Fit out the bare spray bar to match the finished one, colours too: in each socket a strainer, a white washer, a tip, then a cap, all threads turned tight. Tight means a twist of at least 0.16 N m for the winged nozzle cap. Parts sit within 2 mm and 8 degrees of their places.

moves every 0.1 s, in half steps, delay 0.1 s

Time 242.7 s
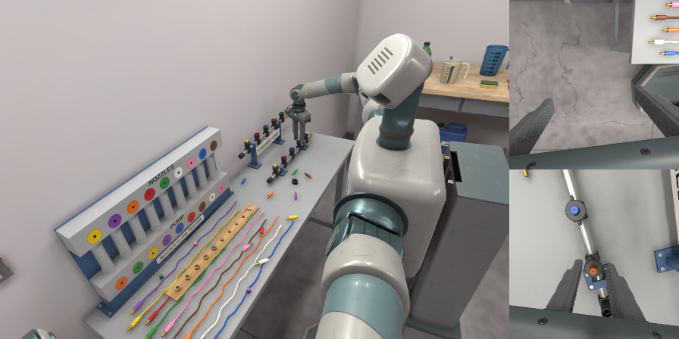C535 R541703604500600500444500583038e606611554 L428658288500600500540500592128e499579244

R470460446502494501500
R451474416500488500500
R438484392500484500500
R429494377500480500500e483490503 Le497502503
R426500369500476500500
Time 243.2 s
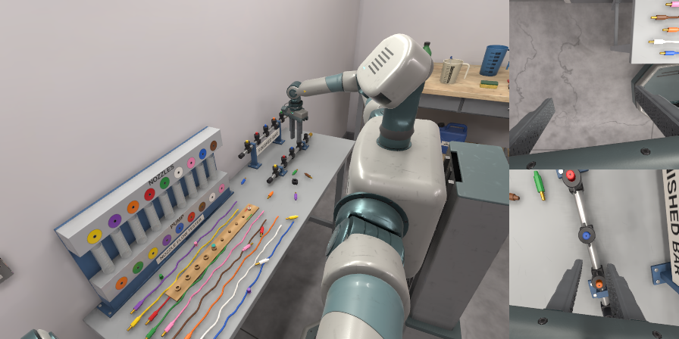C535 R535697593500600501440500580038e608610554 L428658288500600500540500592128e499579244

R425502366497474501500
R425504366497472501497
R425504366497470501500
R425504366498468499500e430490507
R425504368498468499500e418486506
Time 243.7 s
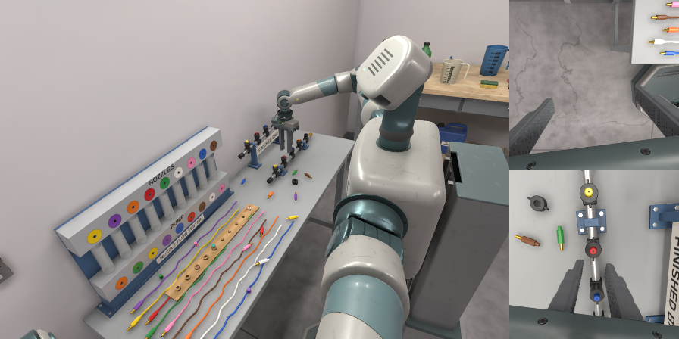C535 R518698565500600501425500566035e599608555 L428658288500600500540500592128e500579244

R425504368499466502500e414484504
R425504368499464502500e402488501
R425504366499464502500e400488498
R425506366497464501500e391490493
R425506366497462501497e384492488
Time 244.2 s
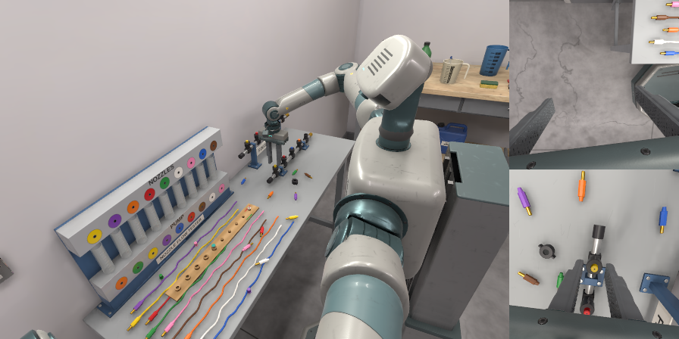C535 R503699540500600501412500547035e580605555 L428658288500600500540500592128e500579244

R425504368498462499497e378490483
R425504368500462500500e372492476
R425504366500462500500e368496470
R425506366499462502500e369498464
R425504368497462501500e367500454 Le495506497
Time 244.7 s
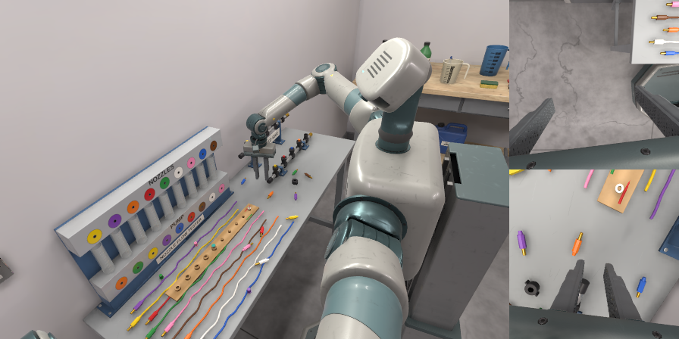C535 R489700517500600501403500526032e561604552 L428658288500600500540500592128e500580244

R425506368497462501500e370502448
R425506368497464501500e369504439
R425504368499464502500
R426504369499466502500
R426504369500466500497
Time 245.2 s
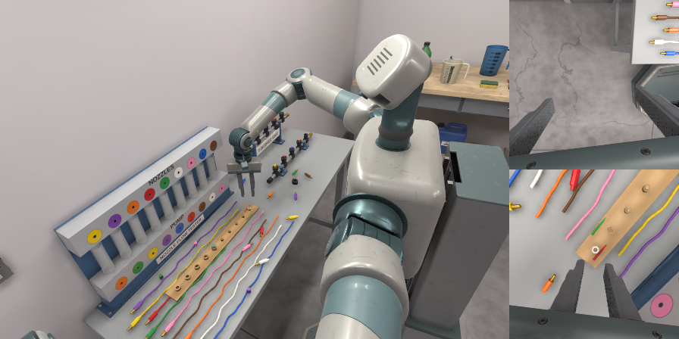C535 R473701491500600500400500501032e535604542 L427658288500600500540500592128e500580243

R426504369500468500497
R425504368499470502500e386508403
R425504368499472502500
R426504369499472502500
R426506369499474502500
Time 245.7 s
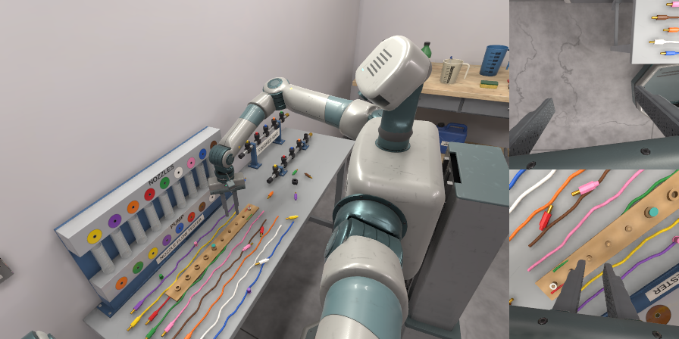C535 R458702465500600500402500479029e511606525 L428658288500600500540500592128e500580243

R430512375499478502500
R440522391499482502500
R452532414499486502500
R470534446
R485532471
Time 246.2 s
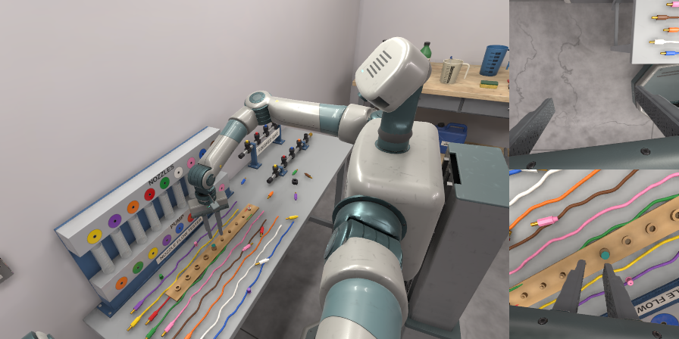C535 R445706442500600501406501465029e495610505 L427658288500600500540500592128e500580243

R496522489499498502500
hold
hold
hold
hold
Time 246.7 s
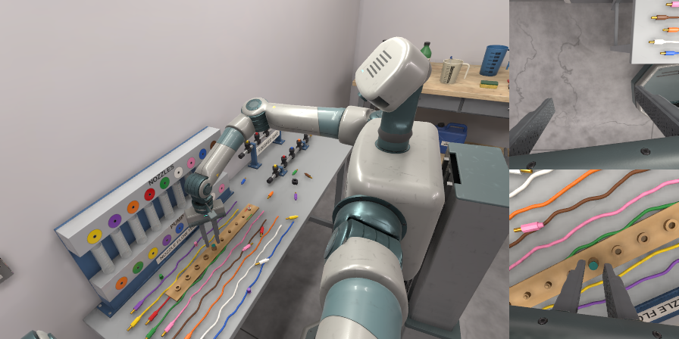C535 R442710438500600500407500463029e493614501 L428658288500600500540500592128e500580243

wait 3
R503498503
R505498504
hold
R503498503
hold
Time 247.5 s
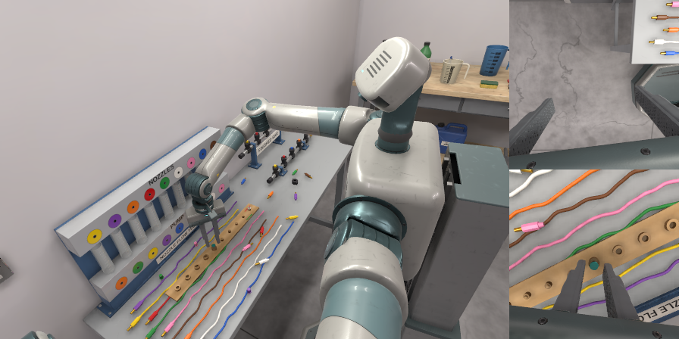C535 R443710439500600500407500463029e493614501 L428658288500600500540500592128e500580243

hold
R502508501
R504516502
R504522502
R504522502
hold
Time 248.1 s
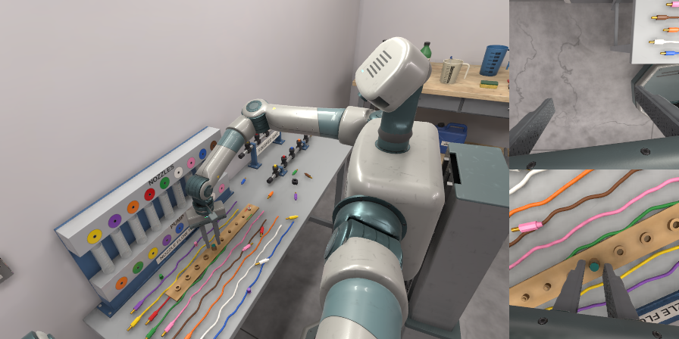C535 R443713439500600500407500463029e493616501 L428658288500600500540500592128e500580243

hold
hold
R502500501500500500482
hold
hold
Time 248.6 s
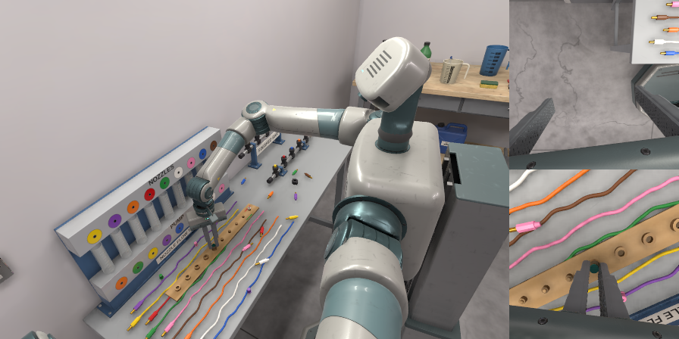C535 R443714439500600500407500463014e493616501 L428658288500600500540500592128e500580243

hold
R502498501500500500496
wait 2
R504486502
R504472502
R509458509500498500500e506470511
R517450521500496500500e511462523
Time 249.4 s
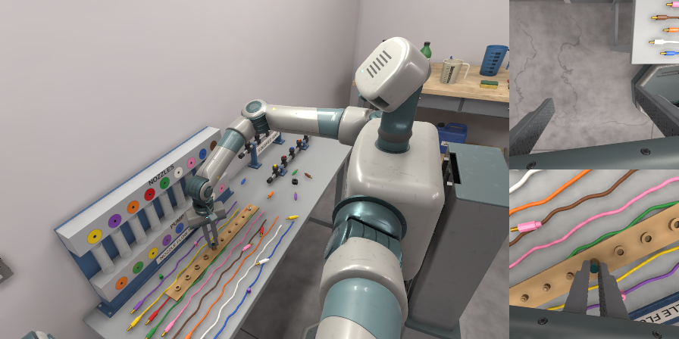C535 R443711439500600500407500463014e494614501 L428658288500600500540500592128e500580243

R534452551500490500500
R552458577500482500500
R569468603498476499500
R579474616498470499500
R584478623500466500500
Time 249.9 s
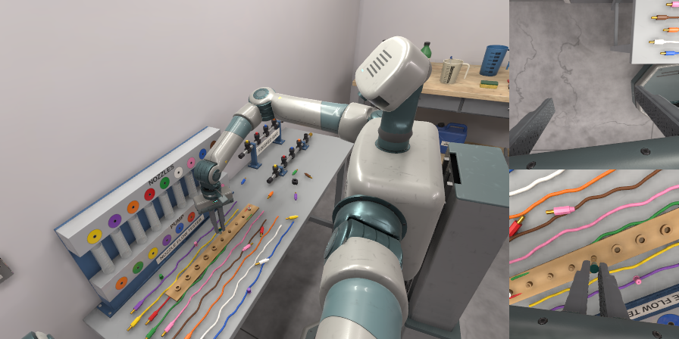C535 R451704451499600500411499454014e500609512 L428658288500600500540500592128e500580243

R585480625500462500500e597476600
R586482624501458498500e603476596
R585482625501456498500e608476590
R585482625501454498500
R587482626501452498500
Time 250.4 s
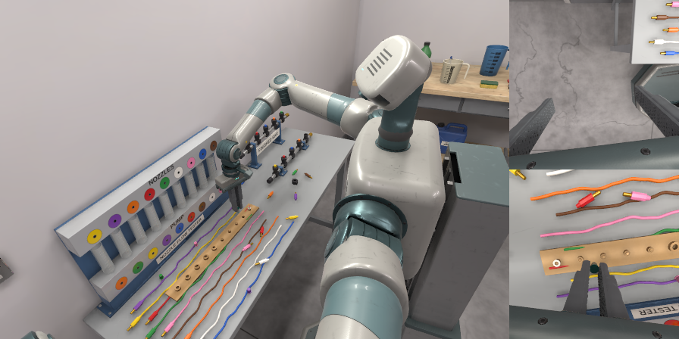C535 R468701478500600500429499430014e525603535 L428658288500600500540500592128e500580243

R585480625500450500500
R587482626500448500500e628492566
R587482626500446500500e631490559
R585482625500444500500e631490550
R585482625501442498500
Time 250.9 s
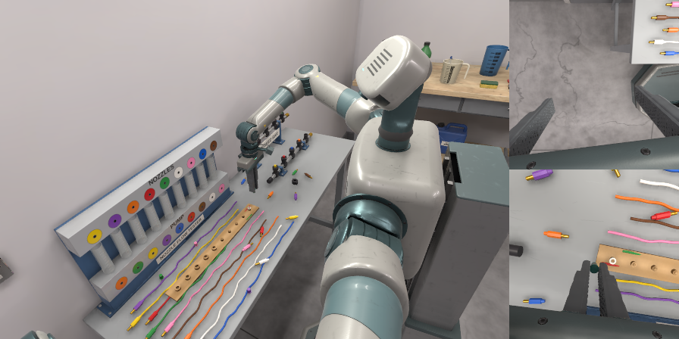C535 R485697502499600499458499409014e551601549 L428658288500600500540500592128e500580243

R585484625501442498500
R585482625500442500500
R587482626502440501500
R587482626502440501500e628510515
R587482626502440501500e620506507
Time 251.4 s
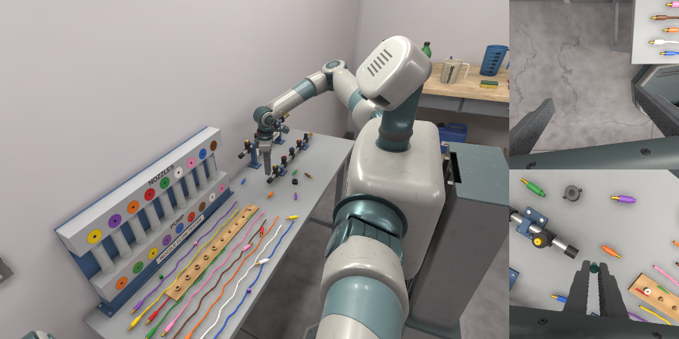C535 R499694525500600499492499400014e573602554 L428658288500600500540500592128e500580243

R585482625501440498500
R585484625501440498500
R585482625501440498500
R585482625500440500500
R586482624502442501500
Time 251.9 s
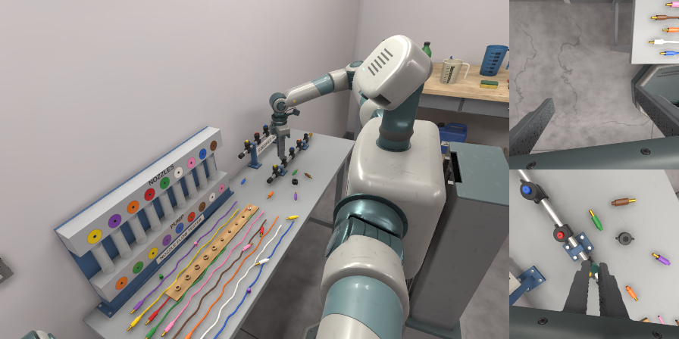C535 R517690552500600499536499407014e601605555 L428658288500600500540500592128e500580243

R585482625502442501500
R585482625503444499500
R585482625503446499500
R585484625501448498500
R585486625501450498500
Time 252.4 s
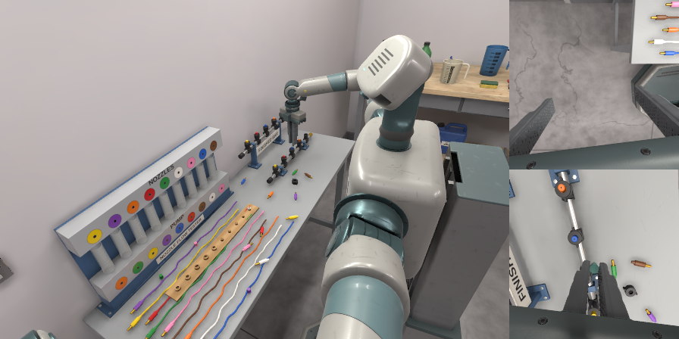C535 R532688574500600499565500424014e612609553 L428658288500600500540500592128e500580243

R582488626500452500500
R579492629502454501500
R573500633502456501500
R566508634503458499500e470490508 Le497502501
R550524634503462499500
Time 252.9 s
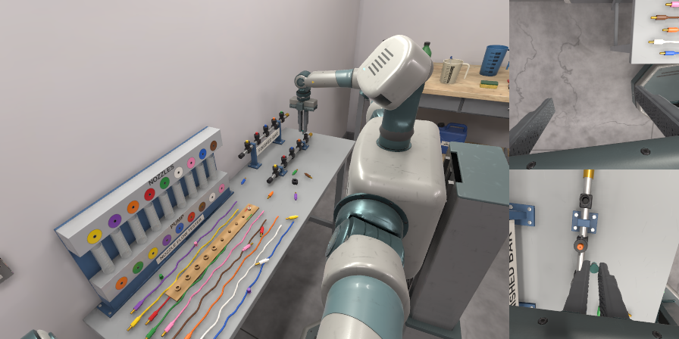C535 R547686599500600498585499448014e617610551 L428658288500600500540500592128e499580243

R537538630503466499500
R524550610504472500500
R513556586504478500500
R506552554504484500500
R503542526
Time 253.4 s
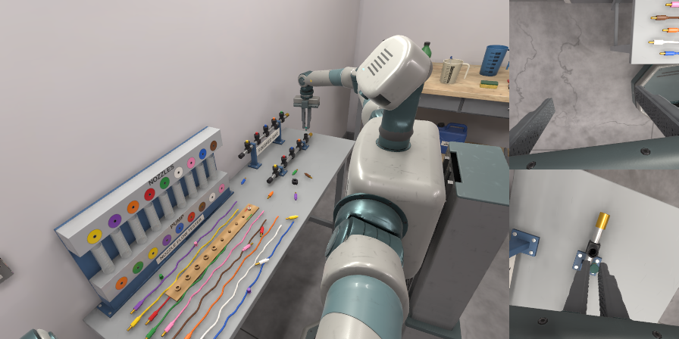C535 R553696622500600499594500467014e601609555 L428658289500600500540500592128e499580243

R502526510
hold
hold
R501500498
hold
hold
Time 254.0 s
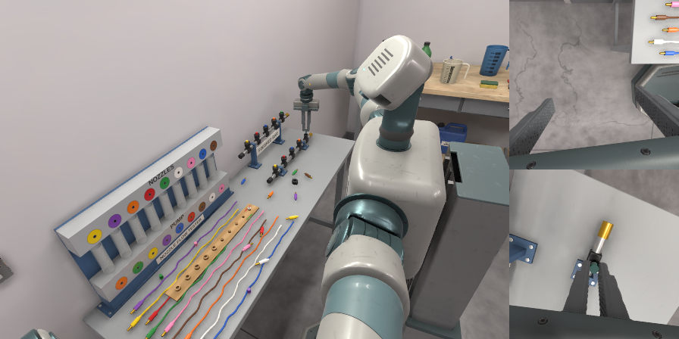C535 R553699623500600500595500469014e599611555 L428658288500600500540500592128e500580243

hold
hold
R500498496
R501498494
hold
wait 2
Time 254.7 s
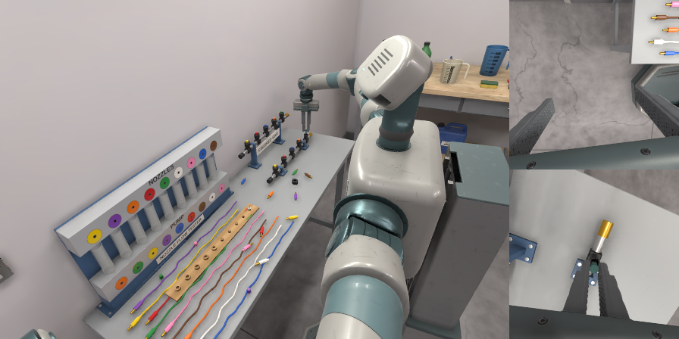C535 R553700623500600500595500469014e600611555 L428658288500600500540500592128e500580243

R501504498
R500512500
R500520500
R503524499
R503522499
R503518499
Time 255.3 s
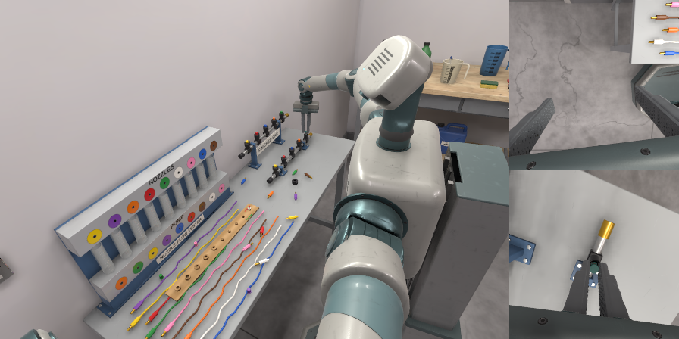C535 R553703623500600500595500469014e598612555 L428658288500600500540500592128e500580243

R501512498
hold
hold
hold
R503500499500500500511
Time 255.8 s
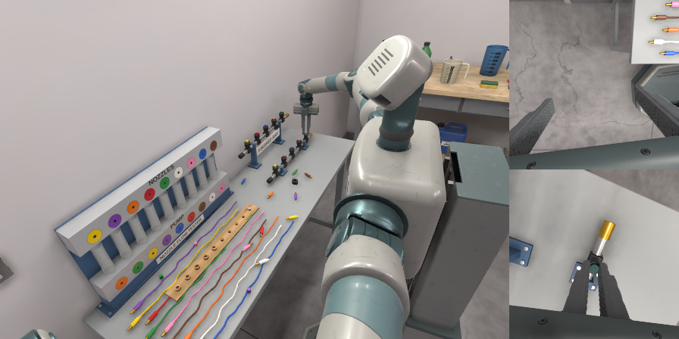C535 R553705623500600500595500469014e598612555 L428658288500600500540500592128e500580243

hold
hold
hold
hold
hold
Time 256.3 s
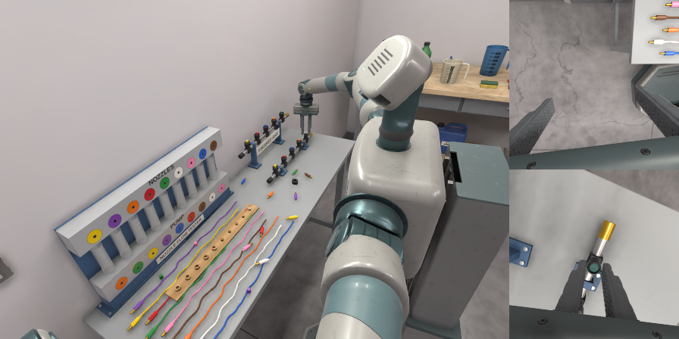C535 R553705623500600500595500469025e598612555 L428658289500600500540500592128e499580243

R502482496
R498466490
R487450472
R472446447
R454454419
R442468396
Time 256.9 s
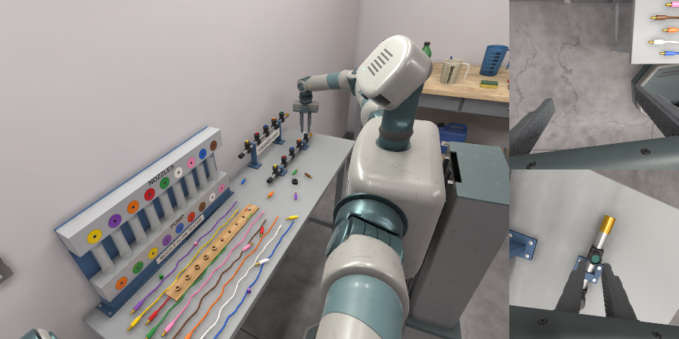C535 R551698618500600500595500469025e604610554 L428658289500600500540500592128e500580243

R434482381e529490494
R430492375e516490494
R427498371
R428502370
R430502371
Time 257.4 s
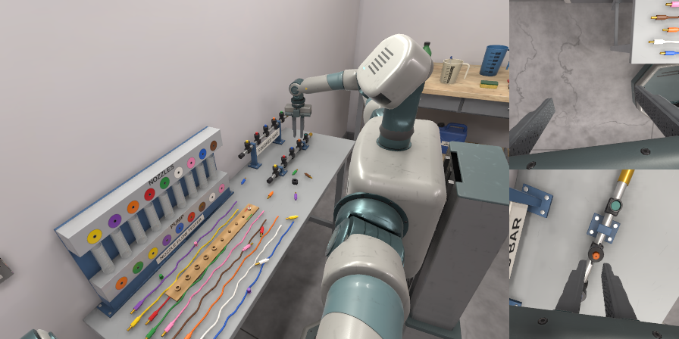C535 R537696596501600501595500469025e608608553 L428658288500600500540500592128e499580243

R430500371
R429500372
R427500371e455488506
R427502371e446486508
R429502372497500501503e439484507
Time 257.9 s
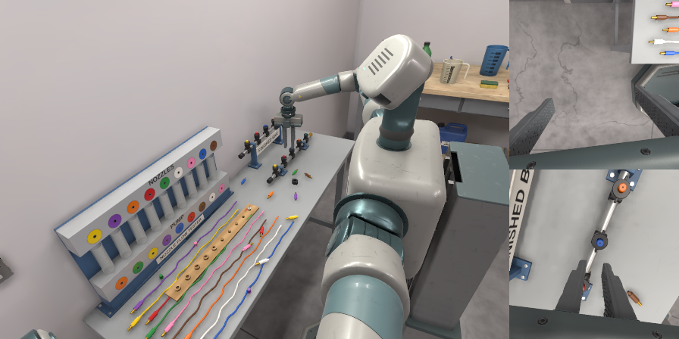C535 R524696574501600501595500469025e604608554 L428658288500600500540500592128e499580243

R430502371e429486507
R430502371e421486505
R430502371e411486503
R429500372e403480499
R429500372
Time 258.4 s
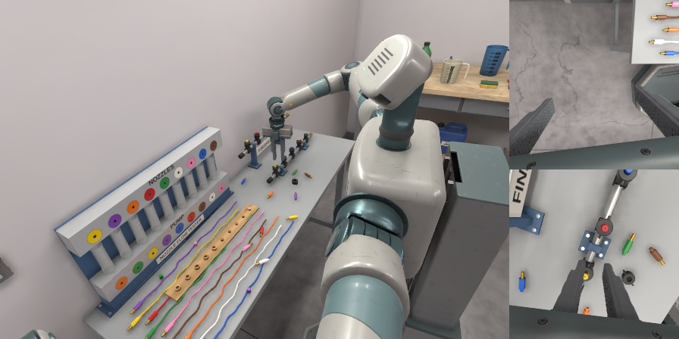C535 R508697546501600500595500469028e587604555 L428658288500600500540500592128e499580243

R429500372
R431502373
R431502373
R429502372e375488475
R429502372
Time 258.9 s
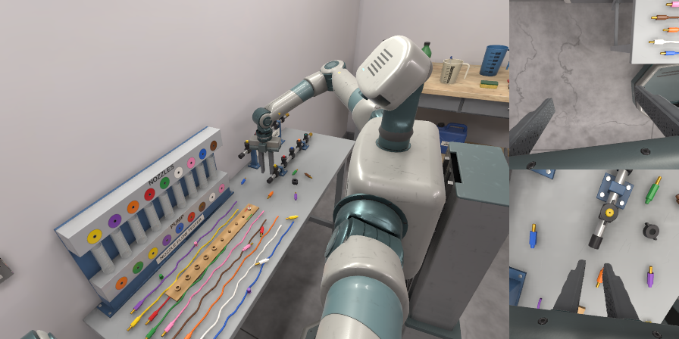C535 R495697524500600500595500469028e570602554 L428658288500600500540500592128e500580243

R429502372
R430510375
R436526382
R442544396e387522450
R459560422
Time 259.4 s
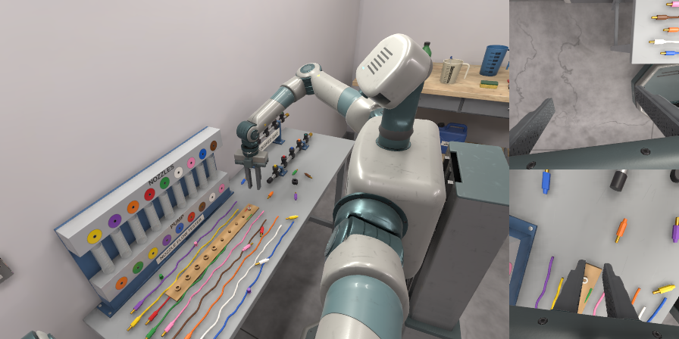C535 R481699500501600500595499469028e545601547 L428658288500600500540500592128e500579243

R473568448
R488560473
R496546489
hold
R502512501
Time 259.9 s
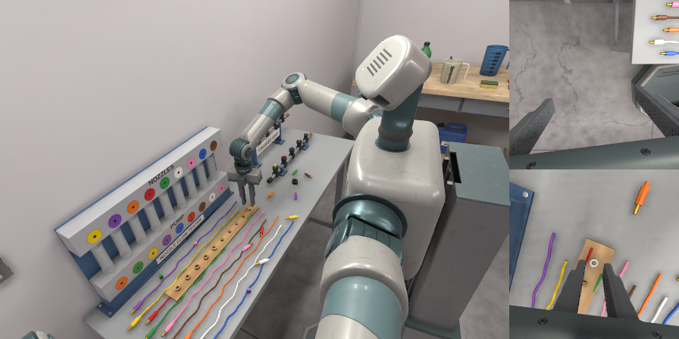C535 R475711489501600500595499469028e532608541 L428658288500600500540500592128e500580243

hold
hold
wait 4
R503500503
hold
hold
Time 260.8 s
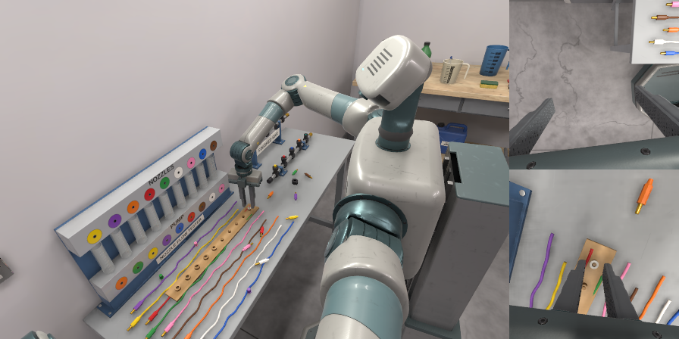C535 R475712489500600500595500469028e532609541 L428658288500600500540500592128e500580243

hold
hold
R504506502
R504514502
R504520502
R502520501
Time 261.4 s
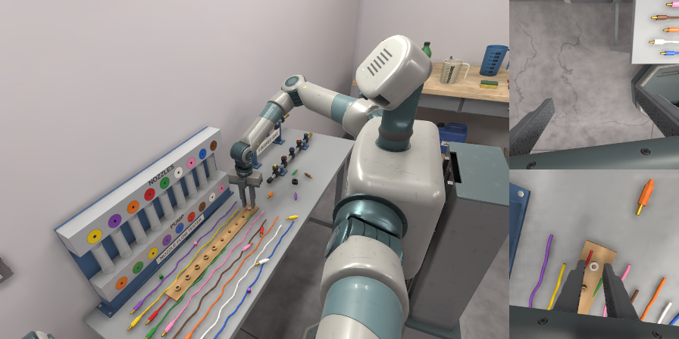C535 R475714489500600500595500469028e532610541 L428658288500600500540500592128e500580243

R502514501
hold
hold
hold
R504500502500500500482
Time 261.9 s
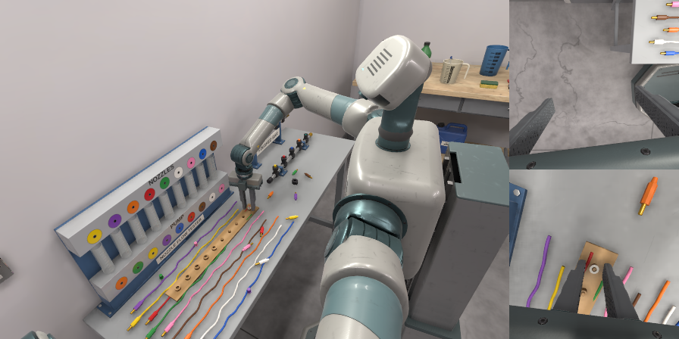C535 R475716489500600500595500469028e532611541 L428658288500600500540500592128e500580243

hold
hold
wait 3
R503486499
R504470502
R507444510
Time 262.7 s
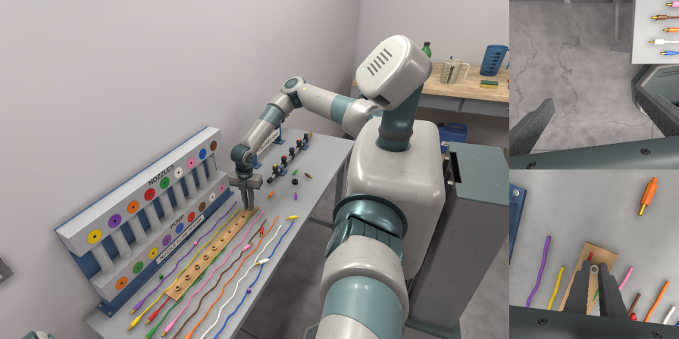C535 R475716489500600500595500469014e532611541 L428658288500600500540500592128e500580243

R515428525e532454517
R531422552e559450530
R549430580e585456540
R565448603e605470544
R571466617
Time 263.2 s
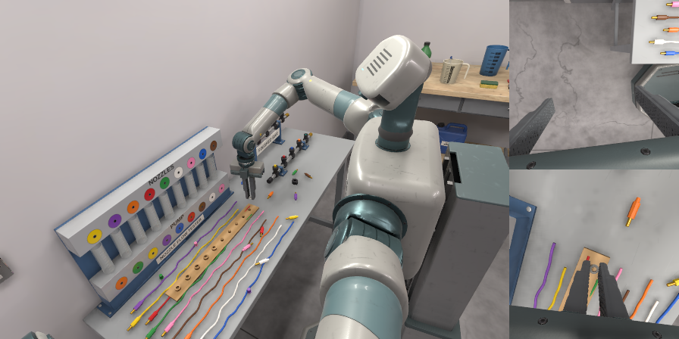C535 R480703498500600500595500469014e545602547 L428658288500600500540500592128e500580243

R575478623
R575484628
R577488628
R577490628e621502523
R577490628
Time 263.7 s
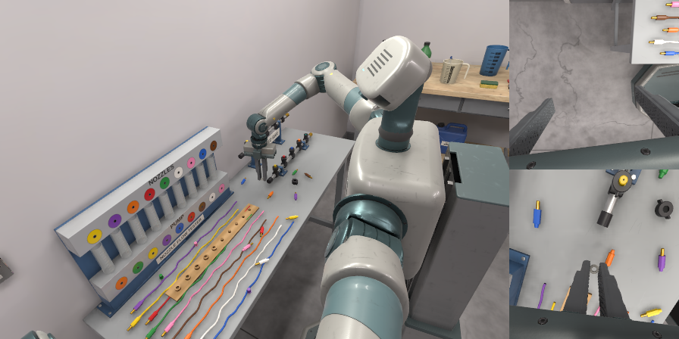C535 R494699522500600499595500469014e570603554 L428658288500600500540500592128e500580243

R577488628
R577488628
R577488628
R577488628
R578488627e581508496
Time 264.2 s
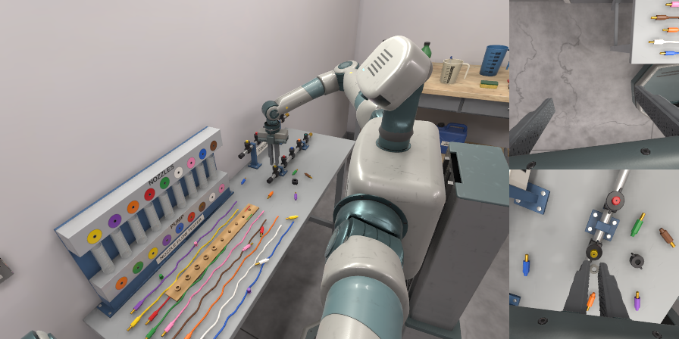C535 R508697547500600499595500469014e592605555 L428658288500600500540500592128e500580243

R578488627
R576490626
R575488628
R578490627
R577488628
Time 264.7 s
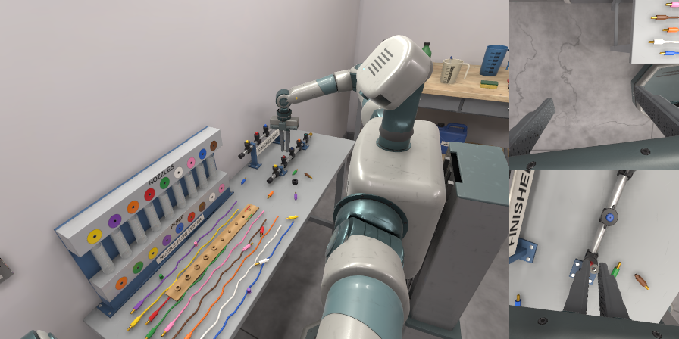C535 R523695572500600499595499469014e605607554 L428658288500600500540500592128e500580243

R578488627
R578488627
R576488626
R575488628e494498499
R575490628e481494502
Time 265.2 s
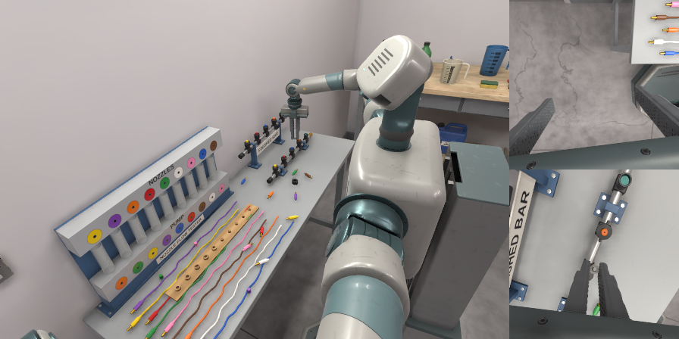C535 R536693594500600499595500469014e609609553 L428658288500600500540500592128e499580243

R574496625e469494505
R572506620e460500506
R558522598e454506505
R544538571e451510506
R526542543
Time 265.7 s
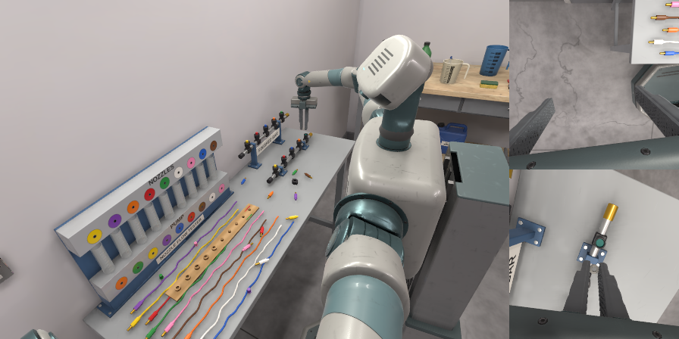C535 R551694619500600498595500469014e601609555 L428658288500600500540500592128e499580243

R512536521
R506522507
hold
R503502499502500501500
hold
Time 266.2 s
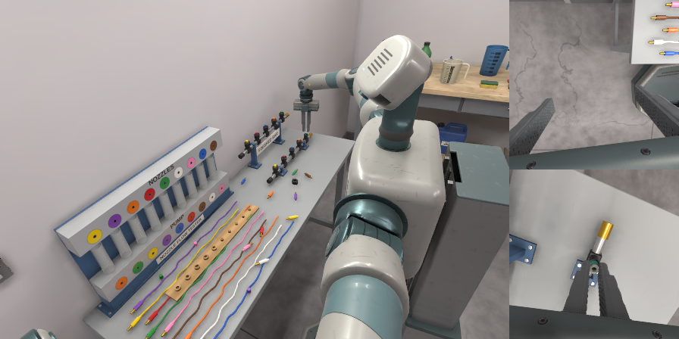C535 R553700624500600499595499469014e598610555 L428658289500600500540500592128e500580243

hold
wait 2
R501498498
R500498496
hold
R500498496
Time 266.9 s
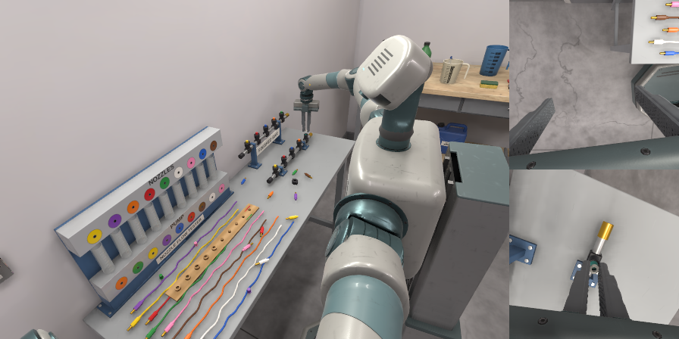C535 R553700623500600500595500469014e599610555 L428658288500600500540500592128e499580243

hold
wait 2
R501504498
R501510498
R501518498
R501520498
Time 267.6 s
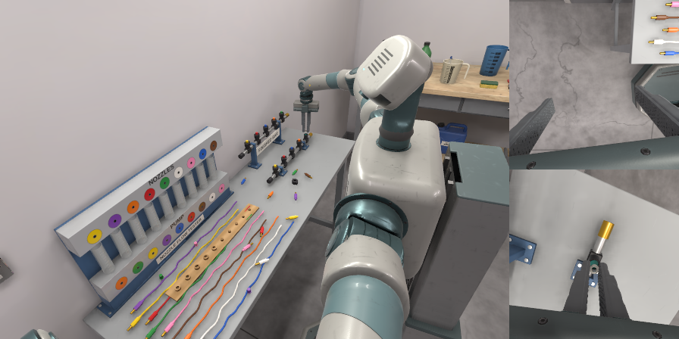C535 R553701623500600500595500469014e599610555 L428658288500600500540500592128e499580243

R503520499
R503516499
hold
hold
R501500498
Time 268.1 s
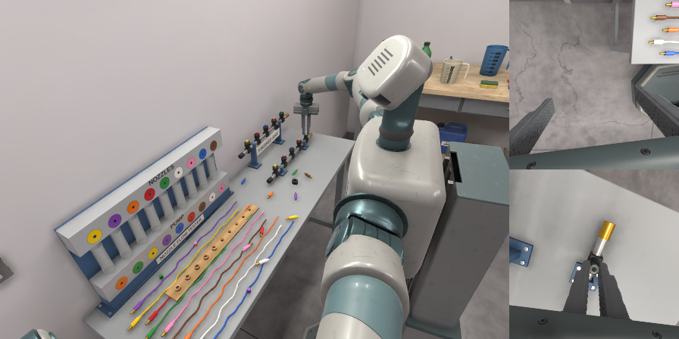C535 R553705623500600500595500469014e598612555 L428658288500600500540500592128e500580243

hold
hold
R501500498500500500511
hold
hold
hold
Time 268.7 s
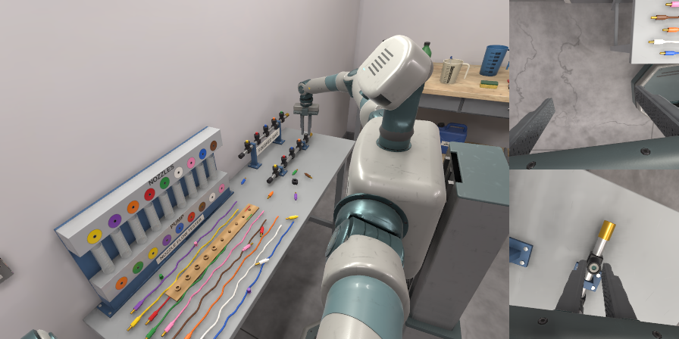C535 R553705623500600500595500469025e598612555 L428658288500600500540500592128e499580243

hold
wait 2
R500482496
R495466491
R483450470500498500500
R466446445500494500500
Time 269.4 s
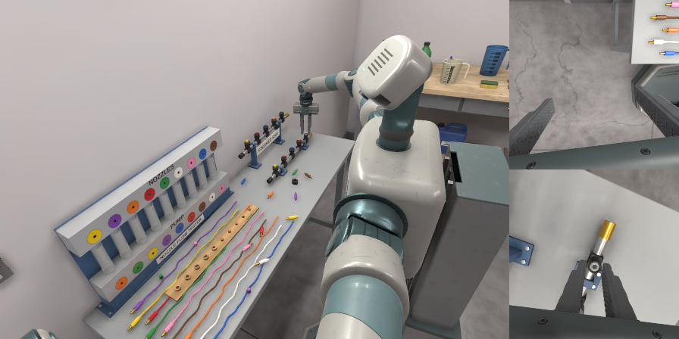C535 R553703623500600500595500469025e598611555 L428658289500600500540500592128e500580243

R447456416503490499500
R430470395503486499500
R420484382503484499500
R417494375503482499500
R416498373503480499500e494492499
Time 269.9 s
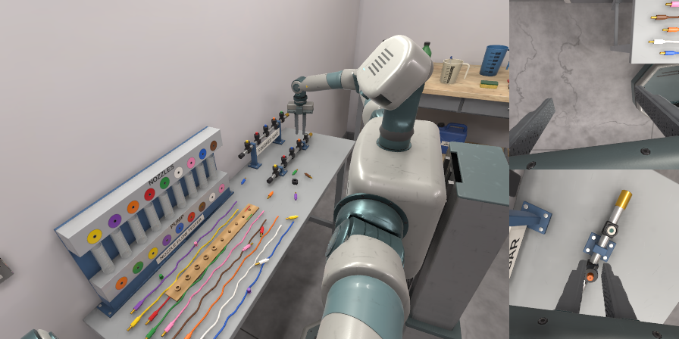C535 R542696608501600502597500475025e606609554 L428658288500600500540500592128e499580243

R414500372504478502500e481486502
R414500372504476502500
R416502373502476501500
R416502373503474499500
R416502373503474499500
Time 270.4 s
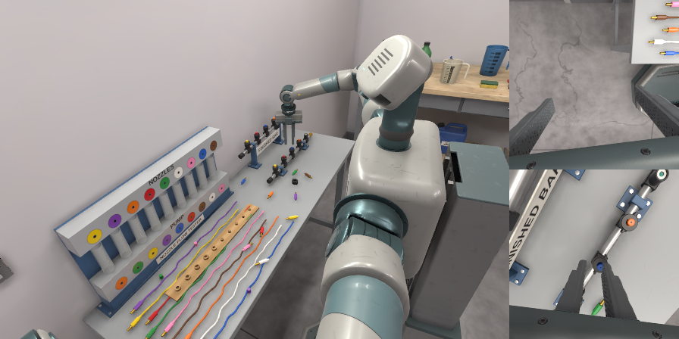C535 R524696581501600505600500491025e601606555 L428658288500600500540500592128e499580243

R416504373504474500500
R416502373504472502500e423484504
R416502373504472502500e413482502
R416502373504470502500e402482498
R416502373505470503500e392484494
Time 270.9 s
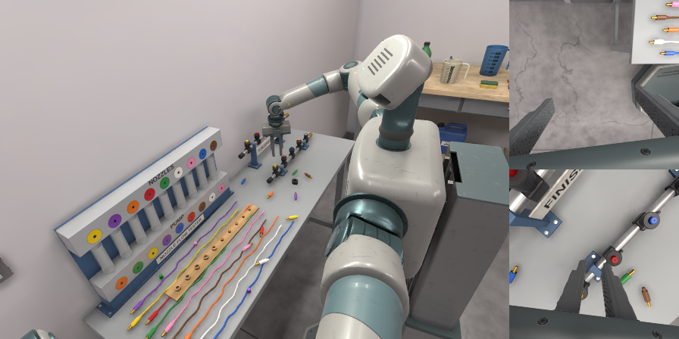C535 R506697556500600509600499509025e586604555 L428658288500600500540500592128e499580243

R416502373505470503500e388486490
R416502373505468503500e386484485
R418502374504468502500e379488479
R418502374504468502500e376492473
R418502374505468503500e371488464
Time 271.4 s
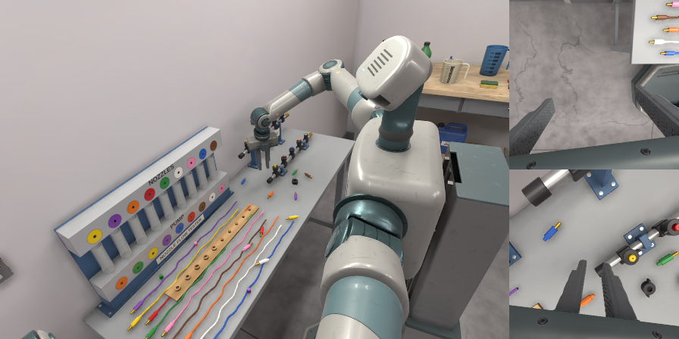C535 R491698534497599512596499528025e568601554 L428658288500600500540500592128e500580243

R418504374505468504500
R416502373505468504500
R415500375505468504500
R415502375505468504500
R417504375505468504500e375500431
